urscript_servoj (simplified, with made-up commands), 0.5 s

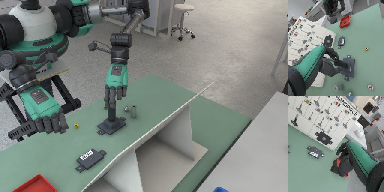R joints 100 70 -82 118 -112 70 -128, 530 -236 152, 3 7 -100, 100 0 3, 11, tips 17 28 106, 18 65 108, 7 43 74, -10 41 66, -21 39 59. L joints 114 41 -104 107 92 -47 14, 501 13 116, 0 0 -100, -58 82 0, 30, tips 15 -24 124, 24 -69 126, 6 -69 125, -10 -40 64, -22 -40 57. Torso joints 220. Base. Camera 1066 -528 656, -51 66 -55, 76 64 6
right: servoj([1.7522, 1.2268, -1.4321, 2.0534, -1.9537, 1.2142, -2.2327])
right: rq_move(226)
right: set_thumb([0.017, 0.028, 0.106])
right: set_index([0.018, 0.065, 0.108])
right: set_middle([0.007, 0.043, 0.074])
right: set_ring([-0.010, 0.041, 0.066])
right: set_little([-0.021, 0.039, 0.059])
left: servoj([1.9943, 0.7107, -1.8071, 1.8739, 1.6055, -0.8210, 0.2380])
left: rq_move(175)
left: set_thumb([0.015, -0.024, 0.124])
left: set_index([0.024, -0.069, 0.126])
left: set_middle([0.006, -0.069, 0.125])
left: set_ring([-0.010, -0.040, 0.064])
left: set_little([-0.022, -0.040, 0.057])
set_torso([0.220])
set_base([0.000, 0.000, 0.0000])

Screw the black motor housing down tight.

right: servoj([1.7484, 1.2259, -1.4349, 2.0515, -1.9568, 1.2102, -2.2323])
right: rq_move(225)
right: set_thumb([0.017, 0.028, 0.107])
left: servoj([2.1495, 0.4840, -1.9302, 1.9555, 1.2055, -1.2343, 1.5859])
left: set_ring([-0.010, -0.040, 0.066])
left: set_little([-0.021, -0.039, 0.059])
set_torso([0.221])
set_base([0.000, 0.000, 0.0001])
